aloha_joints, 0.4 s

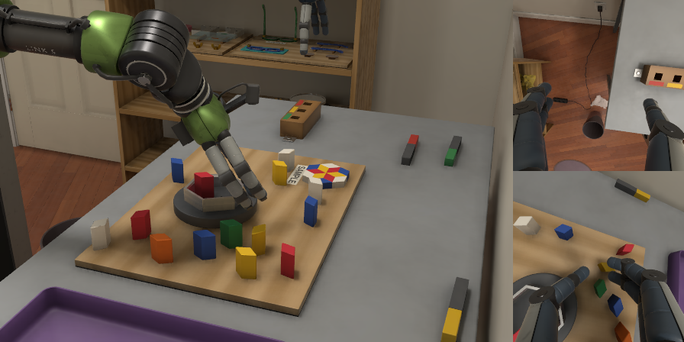R joints -12 -2 86 34 -66 57, 539 -83 93, 56 -1 -83, 34 -90 25, 25, tips 0 -22 146, 12 21 147, -12 20 147. L joints 51 25 64 27 -113 43, 433 585 147, 7 7 -99, 2 -100 -7, 126, tips 0 75 145, 12 -74 147, -12 -74 147. Torso joints 843. Camera 816 -798 491, -32 84 -43, 94 35 0
[0.895, 0.434, 1.114, 0.471, -1.975, 0.754, 1.00, 0.000, 0.075, 0.145, 0.012, -0.074, 0.147, -0.012, -0.074, 0.147, -0.211, -0.030, 1.496, 0.599, -1.150, 0.992, 0.20, 0.000, -0.022, 0.146, 0.012, 0.021, 0.147, -0.012, 0.020, 0.147, 0.843]

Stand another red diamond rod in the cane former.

[0.896, 0.433, 1.115, 0.471, -1.976, 0.754, 1.00, 0.000, 0.075, 0.145, 0.012, -0.074, 0.147, -0.012, -0.074, 0.147, -0.135, 0.119, 1.275, 0.567, -0.966, 1.132, 0.20, 0.000, -0.022, 0.146, 0.012, 0.021, 0.147, -0.012, 0.021, 0.147, 0.843]
